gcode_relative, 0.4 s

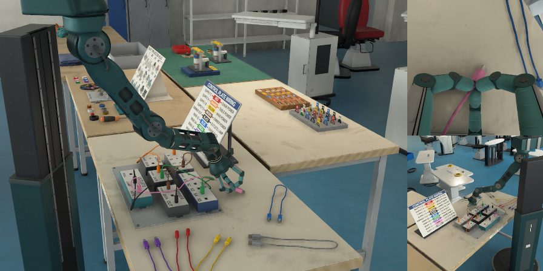R 486 348 842, 55 2 -83, 45 -85 28, 6, tips 0 -11 135, 9 5 134, -10 6 135. Base. Camera 681 -1324 1744, -18 91 -37, 98 19 0

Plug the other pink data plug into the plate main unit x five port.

G91 G1 X0.4 Y-1.4 Z13.6 A0.0 B0.0 C0.0 S1.4
M100 (middle) 1.4 -0.9 0.5
